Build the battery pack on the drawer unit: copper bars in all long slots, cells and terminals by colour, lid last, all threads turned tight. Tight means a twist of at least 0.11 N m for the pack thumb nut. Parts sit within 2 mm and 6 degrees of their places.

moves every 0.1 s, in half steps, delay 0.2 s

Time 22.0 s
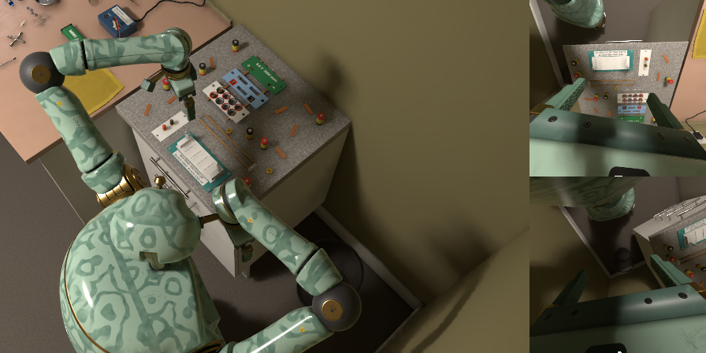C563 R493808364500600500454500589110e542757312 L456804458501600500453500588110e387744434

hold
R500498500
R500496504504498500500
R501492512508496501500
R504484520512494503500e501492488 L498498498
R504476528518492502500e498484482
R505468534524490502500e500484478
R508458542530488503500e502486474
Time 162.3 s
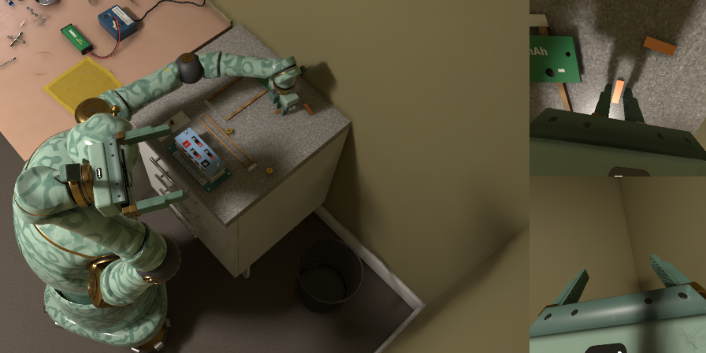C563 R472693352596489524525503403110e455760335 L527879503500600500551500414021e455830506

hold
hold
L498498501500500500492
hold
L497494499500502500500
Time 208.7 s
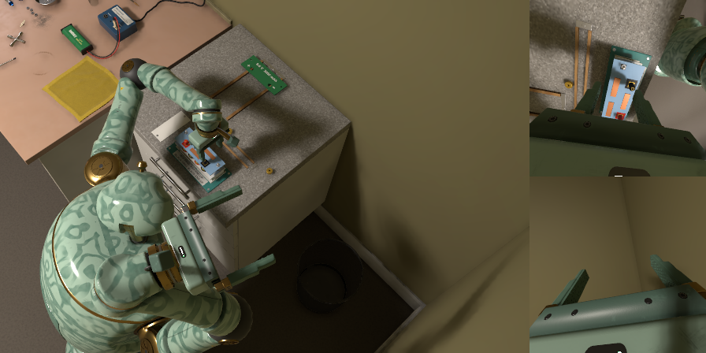C563 R504693326590489542542503410110e491760306 L473856451499600500428499431072e418821493

L565506591502494500500
L566510593502494500500
L568514592502494498500
L567516590502494498500
L565516591502494500500
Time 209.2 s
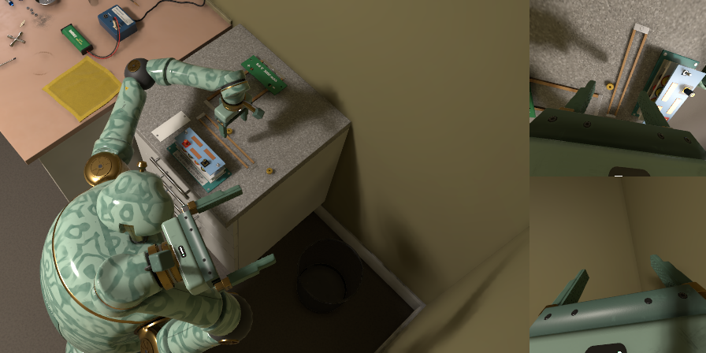C563 R504693326590489542542503410110e491760306 L490858475499600499431499427076e422820492

L565514591502494500500
L565514591502494498500
L565514587
L555516574504496497500
L542516556504496499500
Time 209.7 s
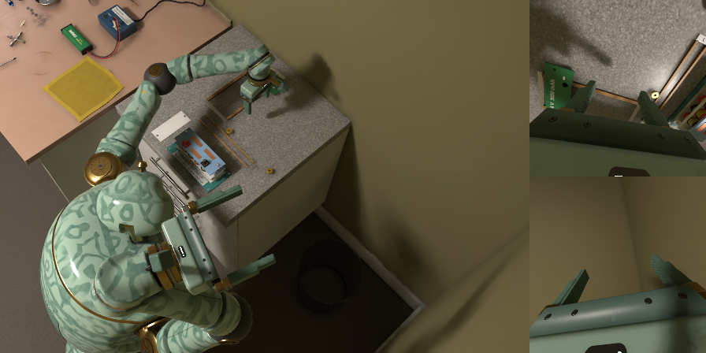C563 R504693326590489542542503410110e491760306 L508862499500600499435499424076e436819487

L524522535
L513526516
L505518505
hold
hold
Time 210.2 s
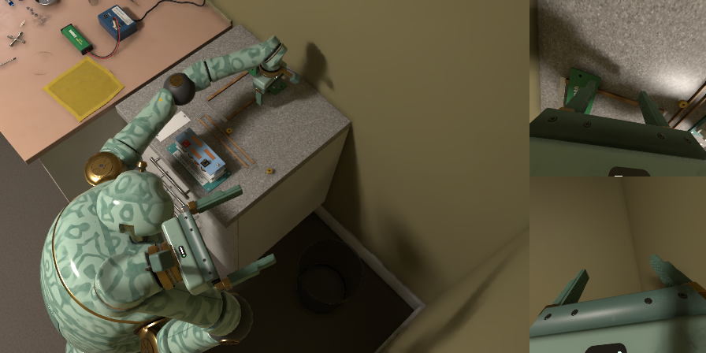C563 R504693327590489542542503410110e491760306 L516868509499600500437499422076e450821480

hold
L498500498 B499505498
B497515494
B495526490
B493535487
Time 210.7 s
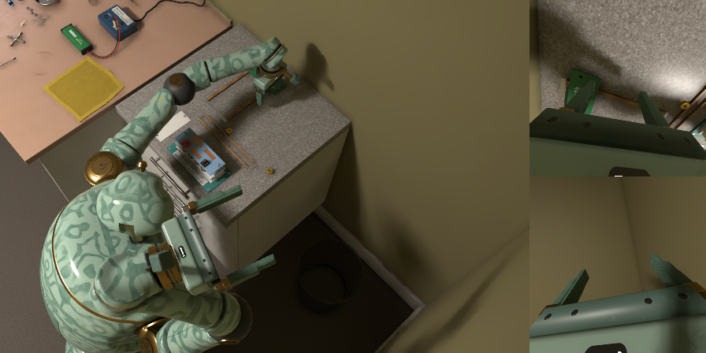C563 R503693327590489542542504409110e491760307 L516868510500600500437500423076e450821481

B492543484
B491548481
B491551479
B491552480
L500498500 B491550481
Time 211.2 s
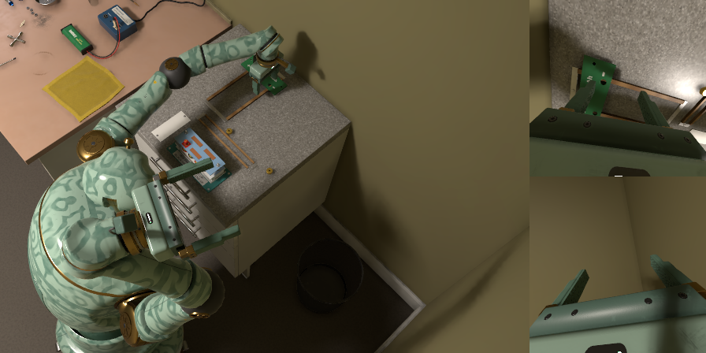C563 R489693339593489536537503407110e478760318 L513868521500600500432500427076e446821494

B491546482
B492540484
B494533487
B496523491
B498512495
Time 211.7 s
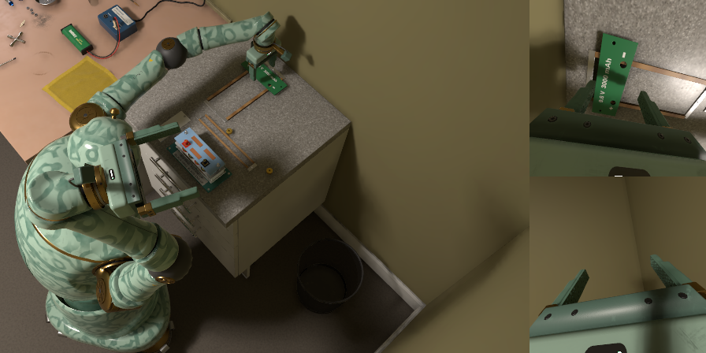C563 R475693355595489530530503405110e461760335 L511868534500600500427500431076e442821512

hold
hold
hold
hold
L501498504
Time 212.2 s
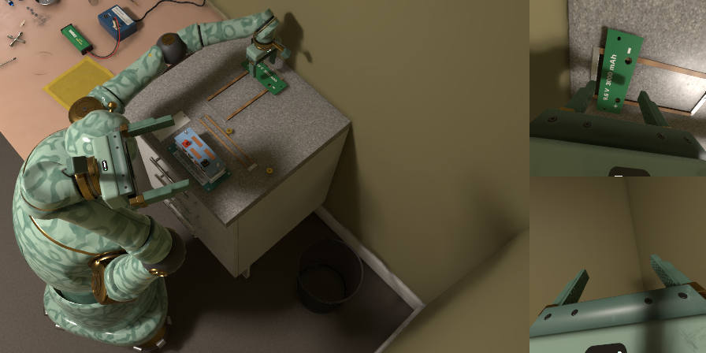C563 R473693357595489529529504404110e458760339 L511868536500600500426500432076e441821517

L504498505
L504510505500498500500
L502520506
L501516502
hold
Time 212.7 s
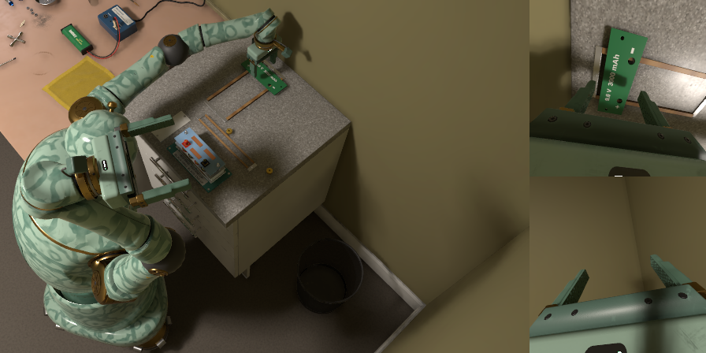C563 R473693357595489529529504404110e458760339 L511870537500600500427500431076e443821516

hold
hold
L501514497499502498495
L503530495
L503530497
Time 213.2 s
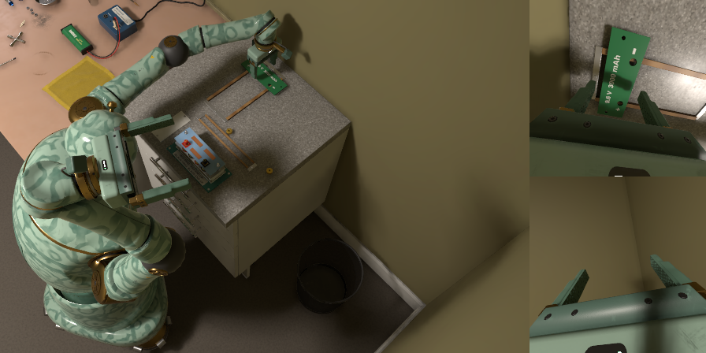C563 R473693357595489529529503404110e458760339 L512871538500600500427500432073e443822516

L500518500
L500508500
L497504499500500500479
hold
hold
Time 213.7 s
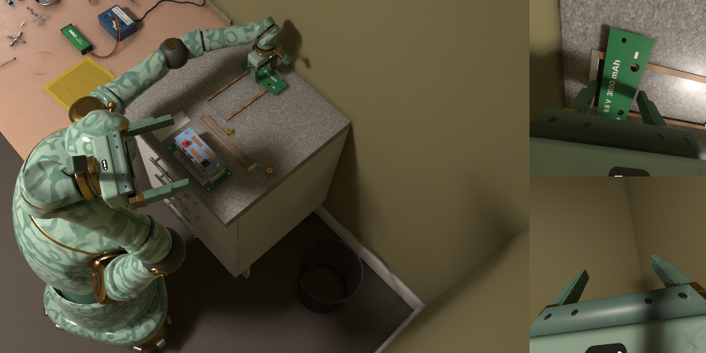C563 R473693357595489529529503404110e458760339 L512877537501600500426500432059e443826516

L500500500
L499498498
L494484487
L484466469
L469460441
L455466416
L445472398
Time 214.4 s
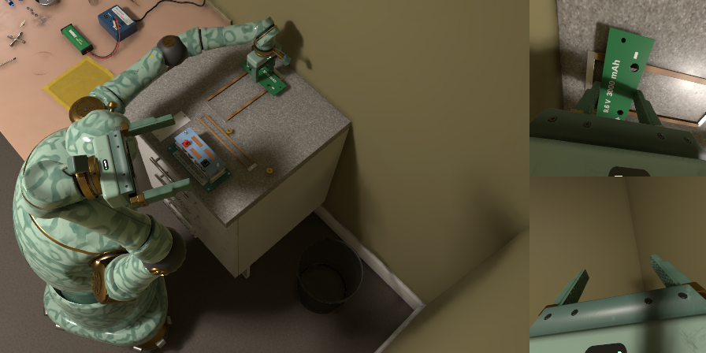C563 R473693357595489529529503404110e458760339 L511874534501600500426500432059e440824519

L442476388
L441478384
L441478384
L439478385
L438478383
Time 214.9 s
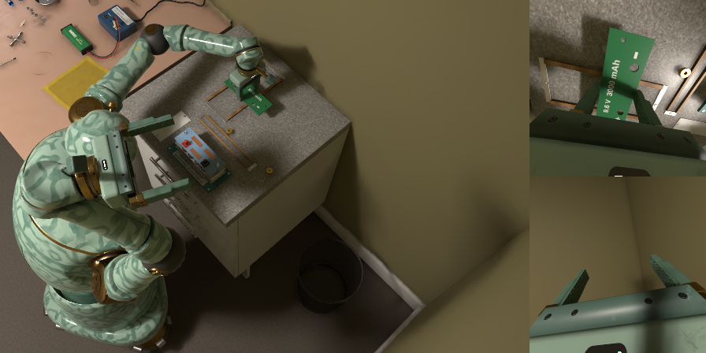C563 R473693357595489529529503404110e458760339 L497867508501600501426501432059e428823527

L441478384
L444478390496500501500e525506486
L452478406e530506482
L462478426
L477478455
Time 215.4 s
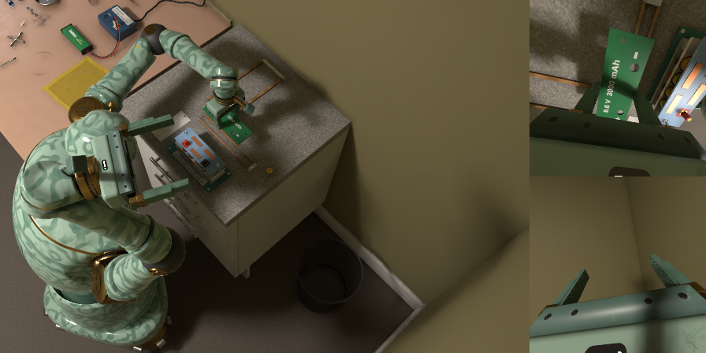C563 R473693357595489529529504404110e458760339 L482861478501600501427501432059e430822526

L489480478
L496486493500500500500
hold
hold
hold
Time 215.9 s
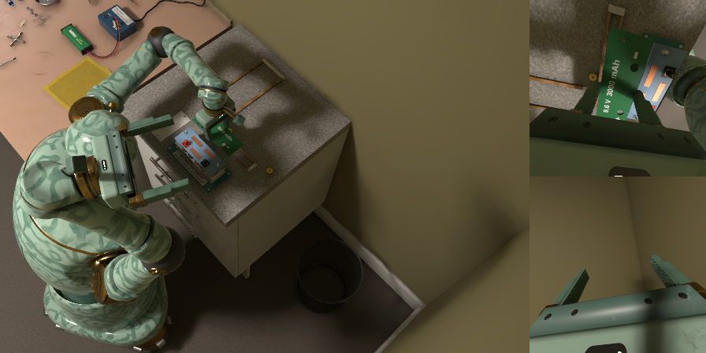C563 R473693357595489529529503404110e457760339 L476856467501600500427500432059e434821523

L479500481
L461502462
L447504450
L443504446
L455502457
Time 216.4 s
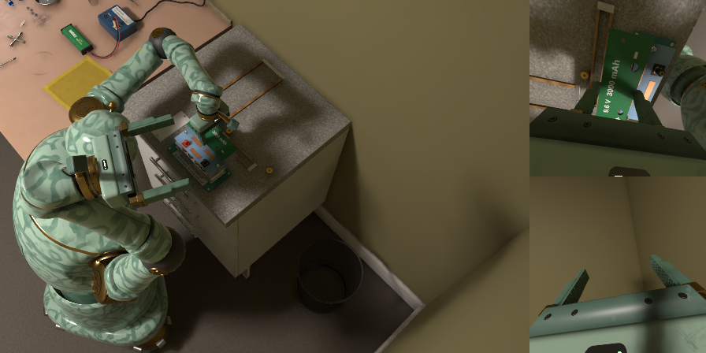C563 R473693357595489529529503404110e457760339 L471857462501600500427501432059e435822522

L471500474499500503500
L486500490
L495500497
hold
hold
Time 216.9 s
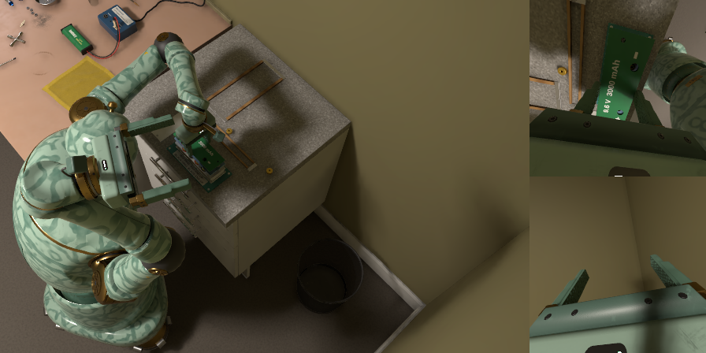C563 R473693357595489529529503404110e457760339 L462857454500600500427500432059e439823519

L499504503
L499508504
L499508504
L500506500
L500504500
L500504500
